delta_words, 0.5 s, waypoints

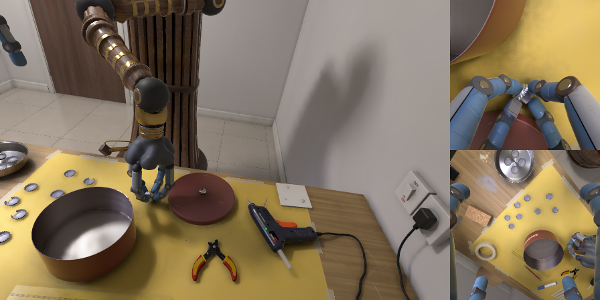R -483 180 492, 0 100 0, 100 0 -8, 195, tips 0 -110 179, 109 0 179, 0 109 179, -109 0 179. L -146 534 504, -2 99 -17, -93 5 36, 22, tips 0 20 179, 21 0 179, 0 -22 179, -20 0 178. Camera 559, 7 58 81, 99 -13 0

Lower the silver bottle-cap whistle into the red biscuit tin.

R tipaway 0 L down 1 close 16t500494497i493500497m501508496r506500497
